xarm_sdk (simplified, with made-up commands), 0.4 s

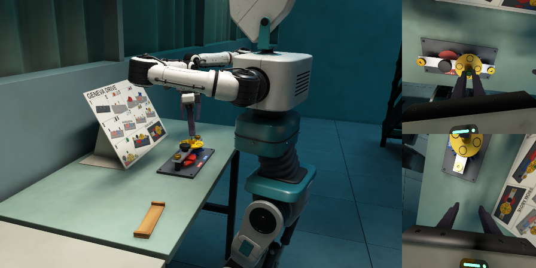R 458 -110 126, 0 1 -100, 91 41 1, 60. L 342 54 116, -11 -6 -99, 50 -86 0, 16. Base. Camera -357 1173 541, 48 -82 -31, -86 -51 3
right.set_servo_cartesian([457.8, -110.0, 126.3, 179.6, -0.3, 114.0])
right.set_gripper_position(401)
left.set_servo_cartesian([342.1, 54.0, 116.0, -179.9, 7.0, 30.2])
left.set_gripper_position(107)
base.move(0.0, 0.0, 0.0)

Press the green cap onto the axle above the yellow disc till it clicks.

right.set_servo_cartesian([457.9, -110.0, 126.7, 179.6, -0.2, 114.0])
left.set_servo_cartesian([342.1, 55.1, 111.8, -179.9, 7.0, 30.1])
left.set_gripper_position(0)
